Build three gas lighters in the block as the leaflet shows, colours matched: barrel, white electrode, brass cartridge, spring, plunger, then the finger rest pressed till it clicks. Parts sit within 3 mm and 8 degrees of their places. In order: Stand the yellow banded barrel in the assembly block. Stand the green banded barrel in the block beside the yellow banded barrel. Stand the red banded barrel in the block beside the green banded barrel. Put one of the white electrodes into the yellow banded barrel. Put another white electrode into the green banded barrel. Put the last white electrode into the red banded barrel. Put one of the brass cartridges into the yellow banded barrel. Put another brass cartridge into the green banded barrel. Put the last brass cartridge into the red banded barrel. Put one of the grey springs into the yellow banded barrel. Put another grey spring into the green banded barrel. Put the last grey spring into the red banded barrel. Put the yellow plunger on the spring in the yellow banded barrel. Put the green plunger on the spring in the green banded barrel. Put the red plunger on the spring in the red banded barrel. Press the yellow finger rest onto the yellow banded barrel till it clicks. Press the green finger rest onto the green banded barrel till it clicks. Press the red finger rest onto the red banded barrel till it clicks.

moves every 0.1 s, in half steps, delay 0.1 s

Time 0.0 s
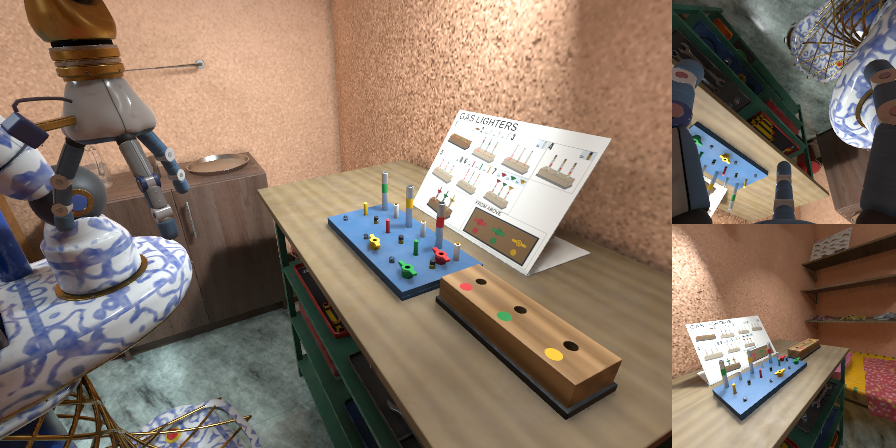C527 R435540348500600499428501570142t500418647i571541647m429541647e354478360

hold
B502497496
B508489487
B515477473
B522466460
B528457450
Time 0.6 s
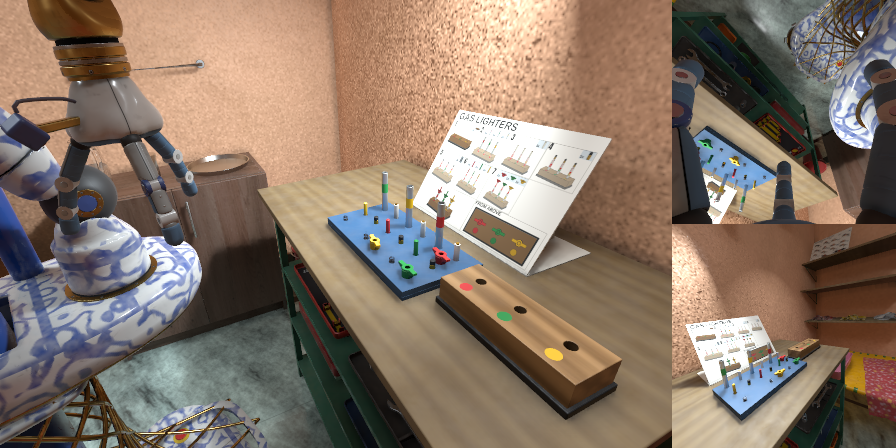C527 R440540343500600499432501574142t500418647i571541647m429541647e359478359

B531452444
B533448440
B533447438
B532449441
B529454447
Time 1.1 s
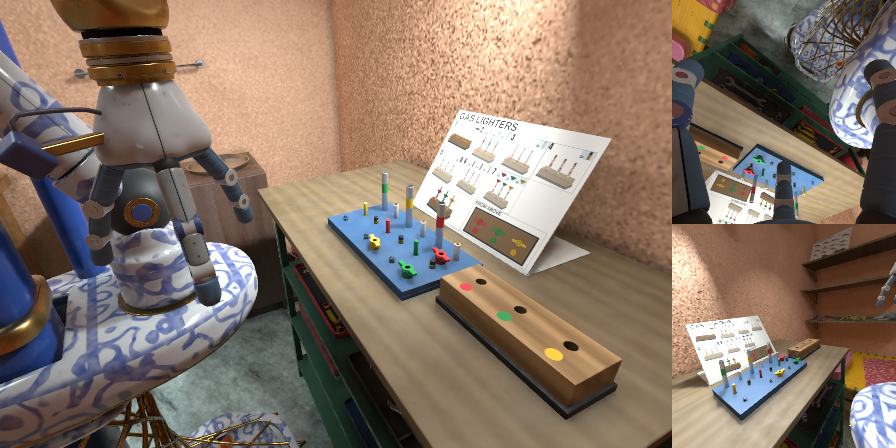C527 R460540320500600499450501586142t500418647i571541647m429541647e383478354

B525462456
B518472466
B511483479
hold
hold
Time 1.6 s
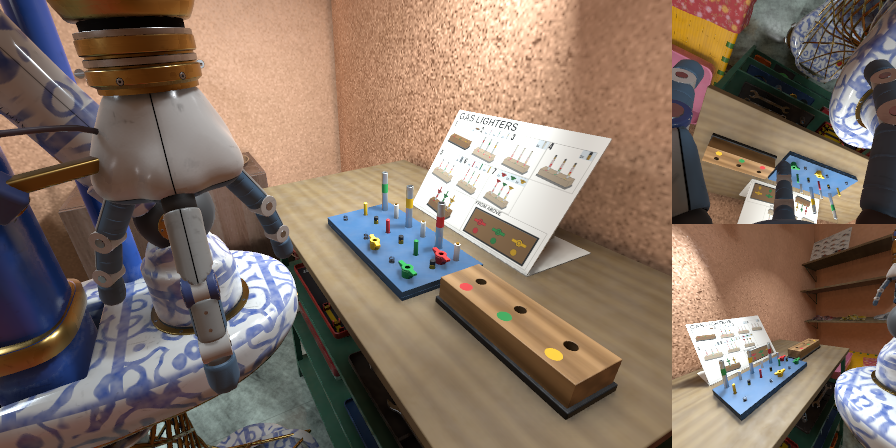C527 R470540305500600500461500592142t500418647i571541647m429541647e400478347

hold
hold
hold
hold
R516490506497500499500t500501500i499500500m501500500
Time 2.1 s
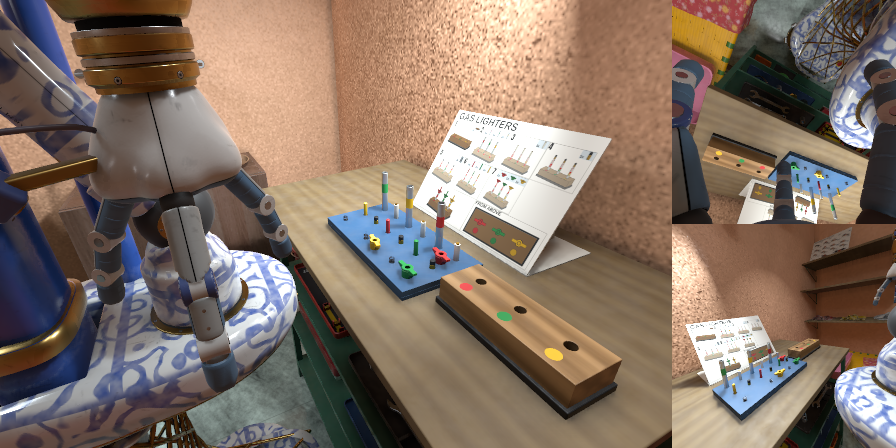C527 R469540305500600499461501592142t500418647i571541647m429541647e400478347

R536480515493500500500t500507500i494497500m506497500
R558468527489498498500t500512500i490494500m510494500
R572460534486498497500t500511500i490494500m509494500
R581458540485498495500t500509499i491495499m509495499
R588460547487498494500t500506500i491495500m509495500
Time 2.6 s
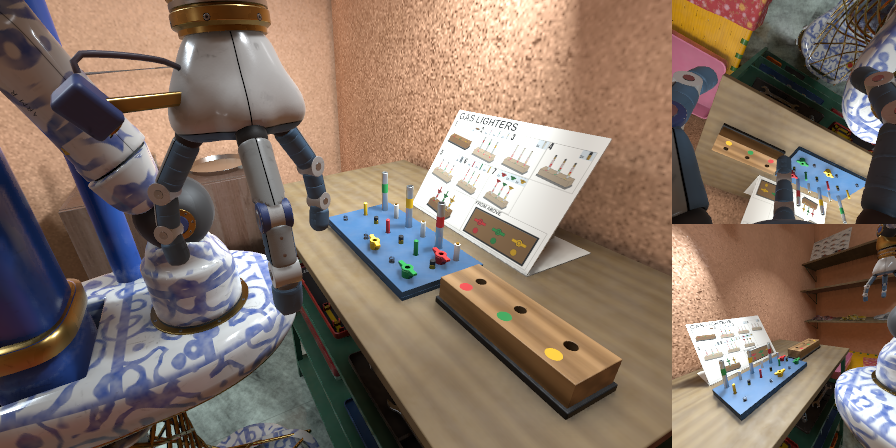C527 R482533311501600490460509591123t500430647i560535647m439535647e406475349

R587464556488496496500t500505500i491494500m509495500
R586468563490496495500t500505500i490494500m510494500
R583476568491494494500t500507500i490494500m510494500
R578482571491494494500t500508500i490494500m510494500
R575486575494494494500t500508500i490494500m510494500
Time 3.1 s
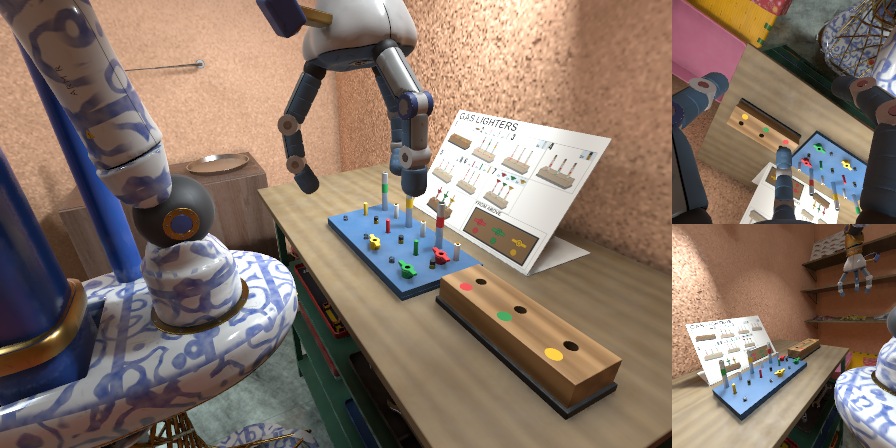C527 R505524327506598480457521588095t500440647i546526647m454527647e421470355

R574490581495492496500t500508500i490494500m510494500
R569496584495492496500t500508500i490494500m510494500
R564502587497492495500t500508500i489494500m511494500
R559506590499492496500t500510500i489494500m511494500
R554510594501492497500t500512500i490495500m510494500
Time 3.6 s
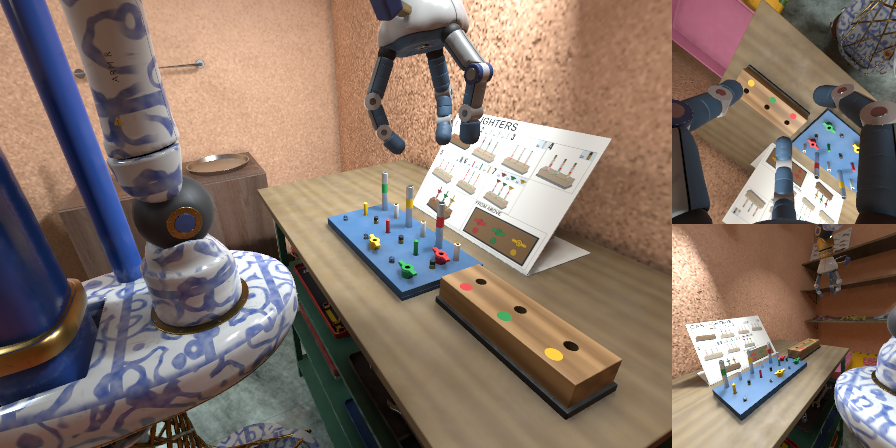C527 R524523349511596476452527584064t500452647i531518647m468518647e435467365

R551514596501490497500t500512500i495497500m505497500
R547518598503490498500t500512500i497498500m504498500
R541522600503492498500t500506500
R536526599504492499500t500509497i486492494m514492494
R530528600504492499500t500502500i499500500m501500500
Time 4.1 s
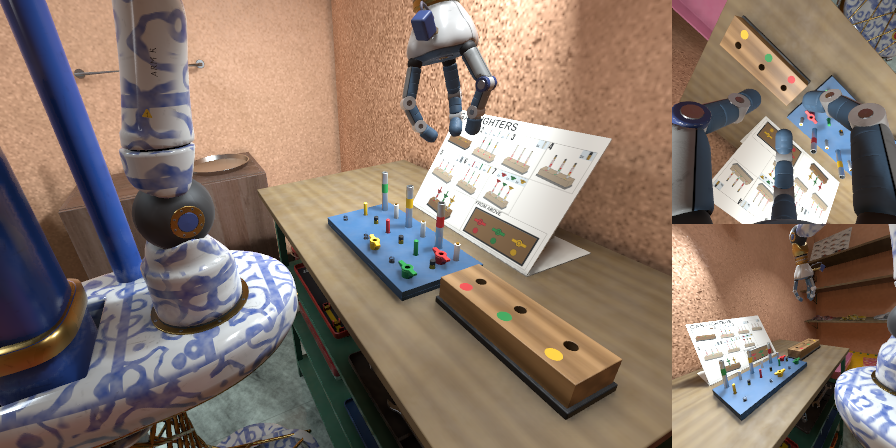C527 R537528375514596478446526580042t500468647i524514647m477514647e447468375

R525530601506492501500t500504499i495497498m504497498
R521534601506492501500t500513496i488493494m512493494
R516536602507492503500t500502500i504502501m496502501
R511538601508492505500t500499502
R506538601509492503500t500494503
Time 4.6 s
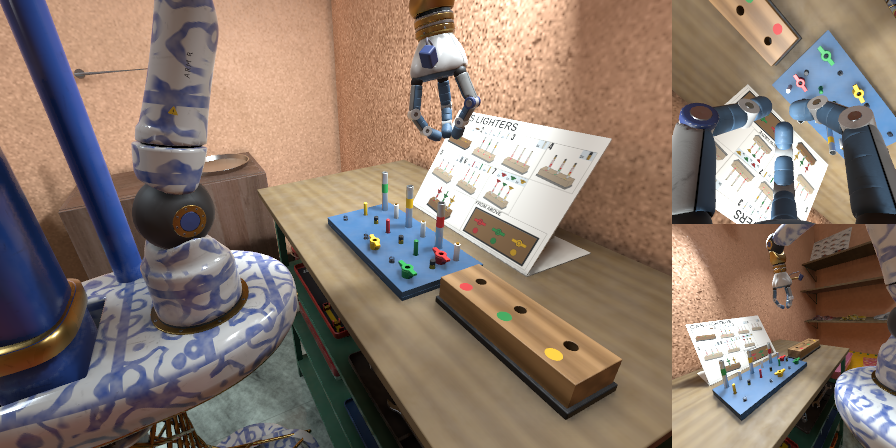C527 R543537402513598483440522577022t500477644i515509643m485509643e456472387

R501540600509492503500
R494542597509494506500e520520545
R489542600510494508500
R485544598510494508500
R480544594513494508500
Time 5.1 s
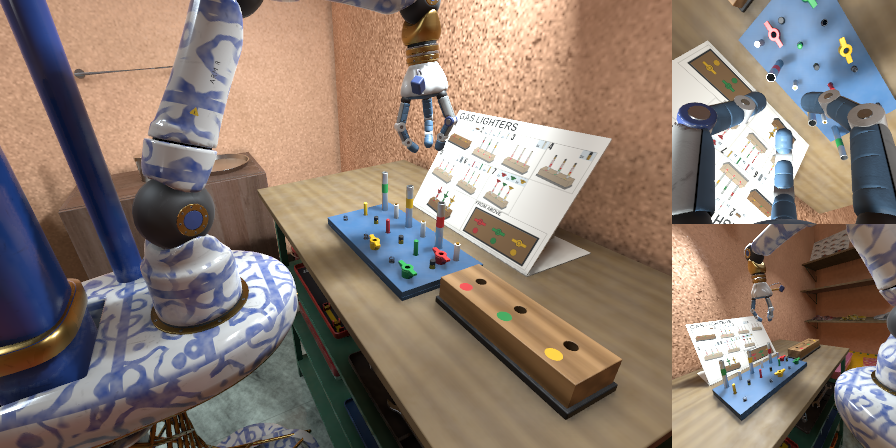C527 R541549432507599491434511574037t500473647i523513646m477513646e464478401

R477544594511496510500
R476546587511496510500
R479546574510496508500
R486542545506498506500
R493536522
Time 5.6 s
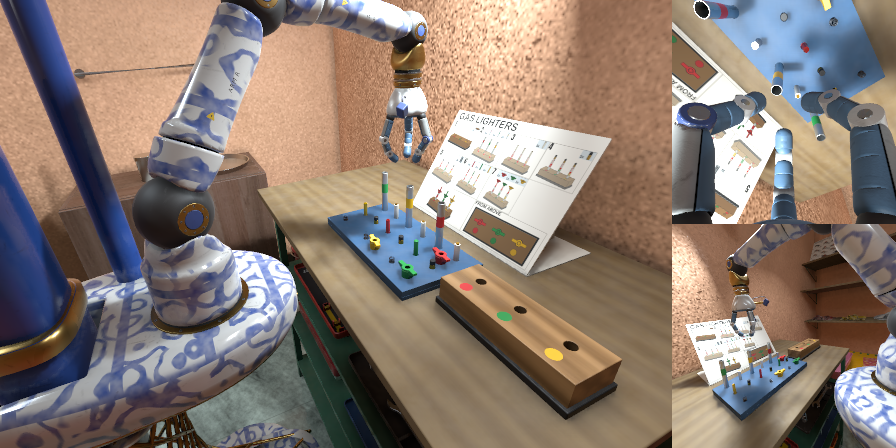C527 R535560452500600499431501572037t500473647i523513646m477513646e468483408

R497522507
hold
R500500500
hold
R502502499t500503500i498499500m502499500
R507514496t500503499i497499499m503499499
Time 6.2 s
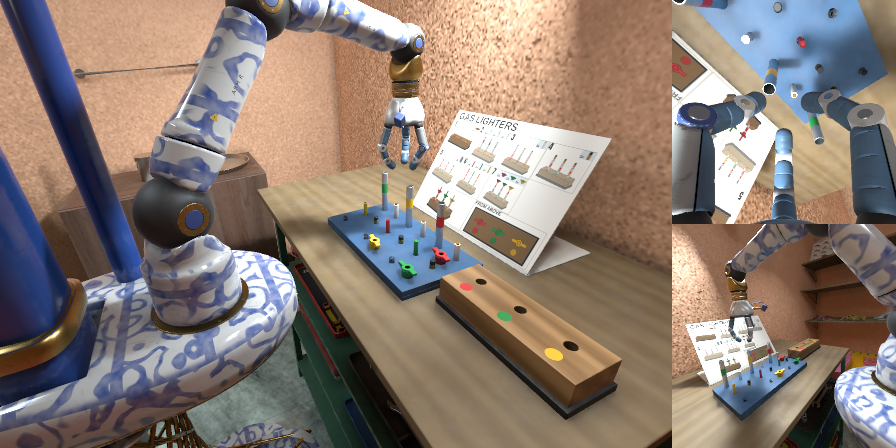C527 R535564454500600500431500572037t500474647i523513646m477513646e469485410

R512530497t500507498i492495497m508495497
R518542495t500501500i499499500m501499500
R518548495t500504499i495497499m505497499
R514546496t500499501i502501502m498501502e512516514
R508544497t500502500i498499500m502499500
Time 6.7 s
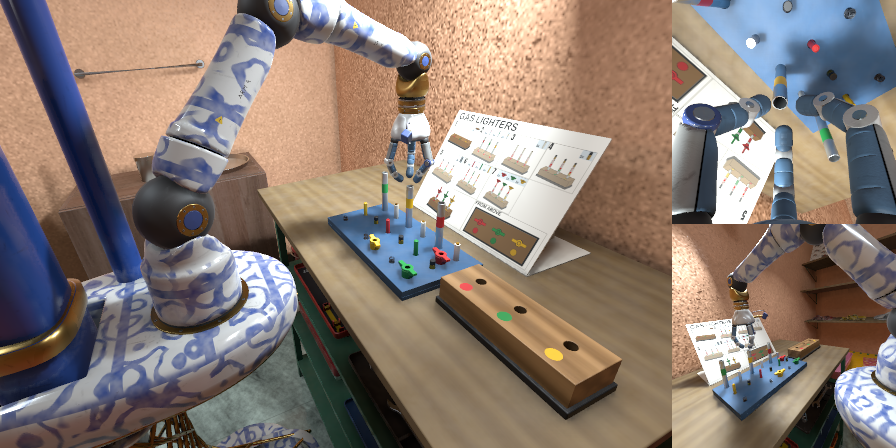C527 R539574453500600500431500572025t500479646i518510645m482510645e472488411

R503544501t500507498i492496497m508496497
R502542499t500501500i498499500m502499500
R500536500t500498501i503502501m497502501
R500528500t500498502i503501503m497501503
R499518498t500506501i499499502m501499502
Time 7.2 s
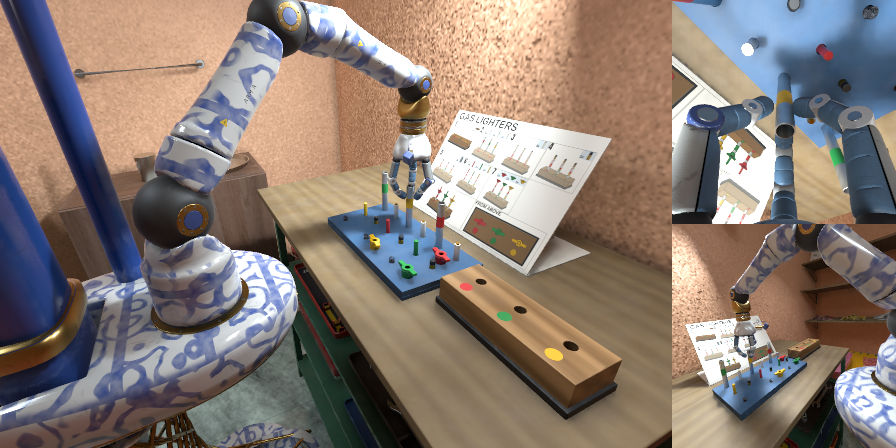C527 R539585453500600500431500572023t500480646i516510645m484510645e475491414

R500510500t500510501i492496501m507496501
Rt500504499i495497498m505497498
Rt500501500i498499500m502499500
Rt500505498i494497497m506497497
Rt500511495i488493494m512494494
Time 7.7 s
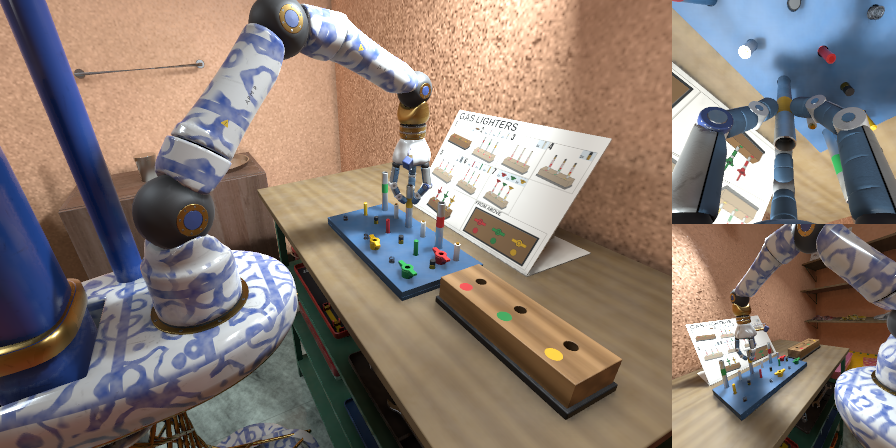C527 R539587453500600500431500572015t500485647i514508647m486508647e475492415

R499494498t500515492i482490489m518490489
R500490500i482489489m518489489
R500480500
R500470500
R500462500i482490489
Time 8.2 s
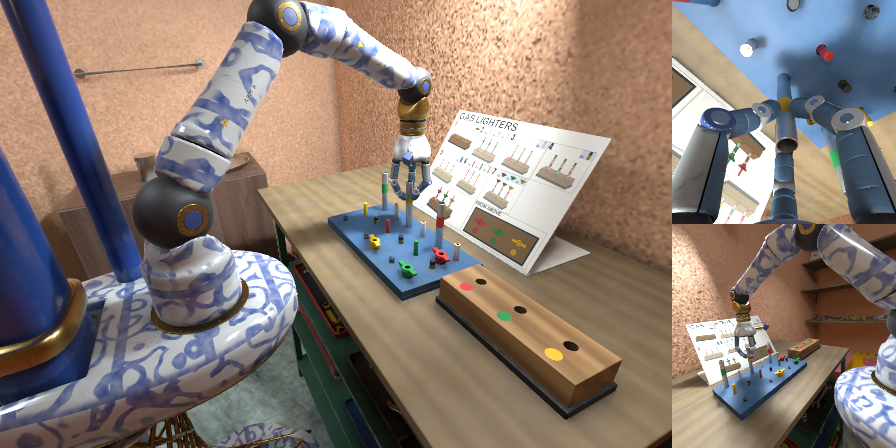C527 R539584453500600500431500572011t500488646i512507646m488507646e475491414

R499464498
R502478499
hold
R500500500
hold
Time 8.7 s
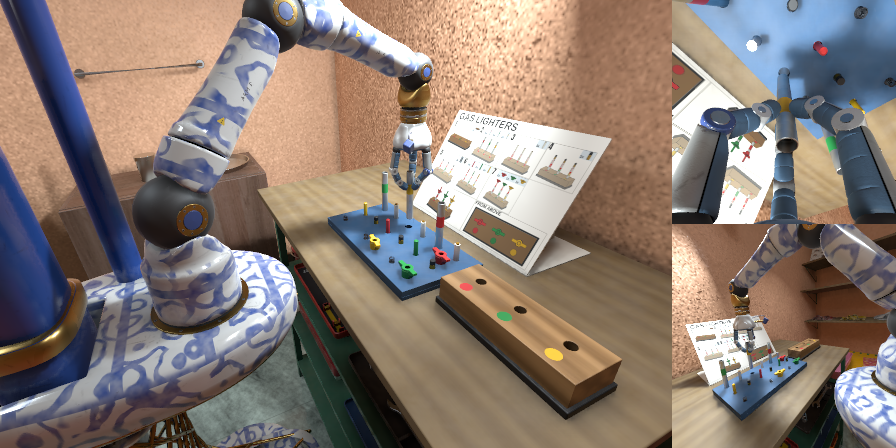C527 R539578453500600500431500572011t500488646i512507646m488507646e474490413

R499496498
R500480493
R500462478
R499454451500504500500
R497454423500508500500
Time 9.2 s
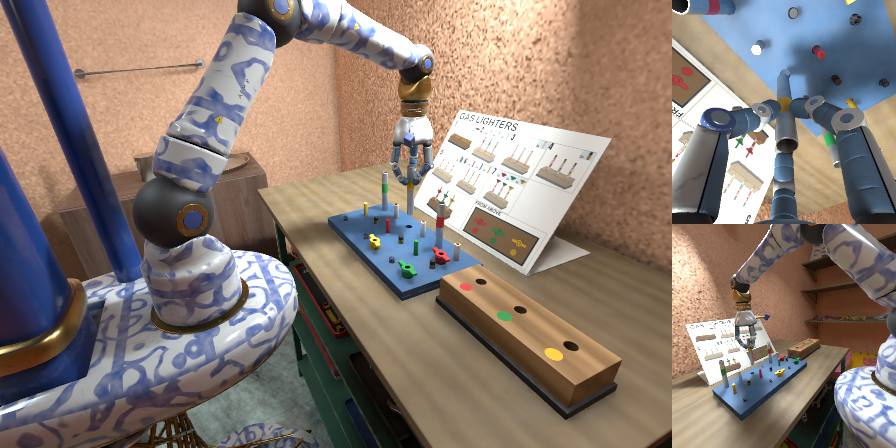C527 R539573449500600500431500572011t500488646i512507646m488507646e473488411

R499462403501512502500
R498470391501518502500e474466453
R501478387500522500500
R499484388500522500500
R503486388499522503500
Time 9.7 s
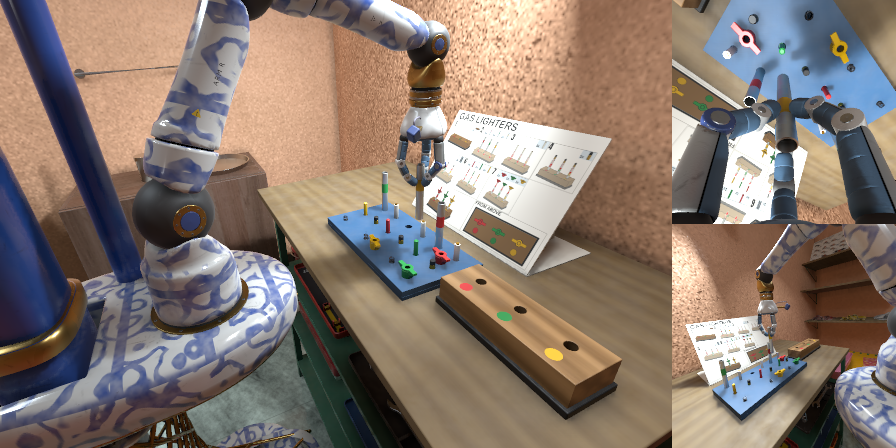C527 R539565423500600501443499582011t500488646i512507646m488507646e466478398

R509486386499522503500
R518488388498522501500
R523488389500522500500
R528488393500520500500
R535486393500522500500
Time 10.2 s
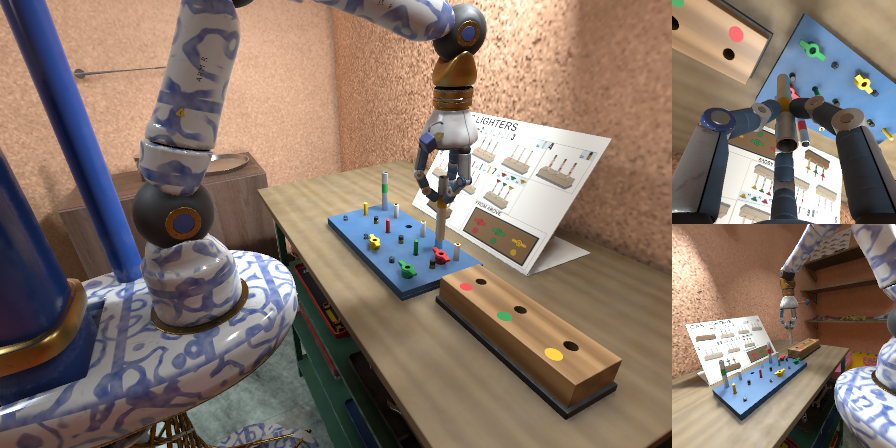C527 R543561393499600502460498592011t500488646i512507646m488507646e465475387

R544486395498522501500
R549488396498522501500e550522489
R554490400500522500500e556530487
R559490404500522500500e563536480
R559492404500522500500e567540471
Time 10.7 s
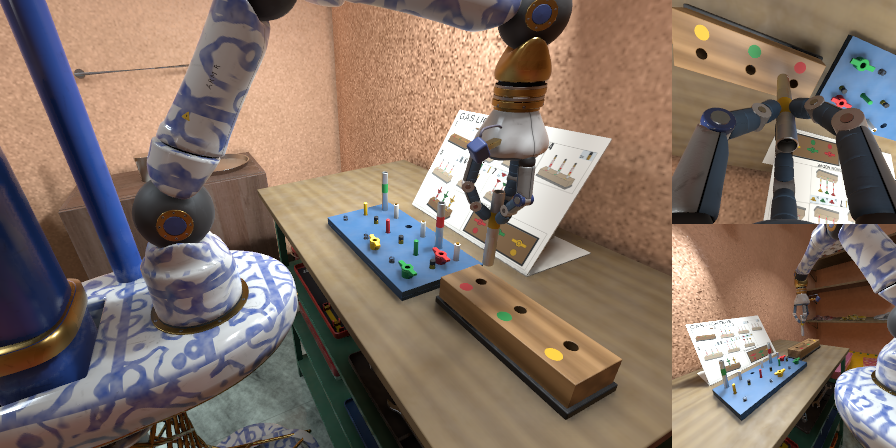C527 R557558363499600503482497598011t500488646i512507646m488507646e480482381

R560496406500520500500e567546463
R554504415502514499500e562548460
R547514429501508497500
R532524450499504498500
R519526471
